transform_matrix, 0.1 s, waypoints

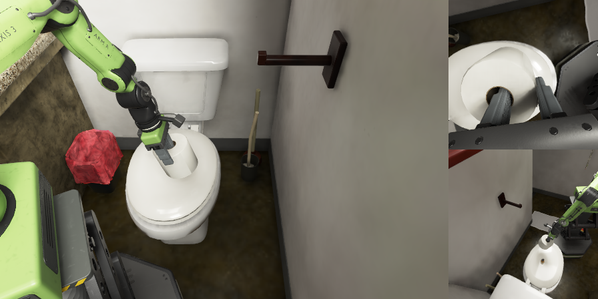R 259 -366 650, -11 -22 -97, -88 47 -1, 40. Camera -343 -255 1276, 63 -31 -72, -45 -89 -1
matrix: -0.458 -0.882 -0.113 0.259 -0.853 0.471 -0.223 -0.366 0.250 -0.006 -0.968 0.650; gripper: 0.040

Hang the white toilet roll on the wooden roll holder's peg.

matrix: -0.398 -0.885 -0.243 0.238 -0.747 0.466 -0.474 -0.398 0.532 -0.007 -0.846 0.746; gripper: 0.039
